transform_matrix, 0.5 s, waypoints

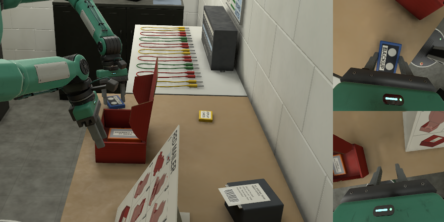R 509 -263 163, 34 -2 -94, -2 -100 1, 40. L 506 254 40, 9 -24 -97, -93 -37 1, 59. Base. Camera 631 -1336 773, 4 90 -44, 100 -3 4
right matrix: 0.939 -0.021 0.344 0.509 -0.017 -1.000 -0.016 -0.263 0.344 0.009 -0.939 0.163; gripper: 0.040
left matrix: 0.356 -0.931 0.087 0.506 -0.899 -0.366 -0.240 0.254 0.256 0.007 -0.967 0.040; gripper: 0.059
base: 0.000 0.000 0.000

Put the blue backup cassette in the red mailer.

left matrix: 0.440 -0.891 0.113 0.506 -0.860 -0.455 -0.230 0.250 0.257 0.004 -0.967 0.227; gripper: 0.057
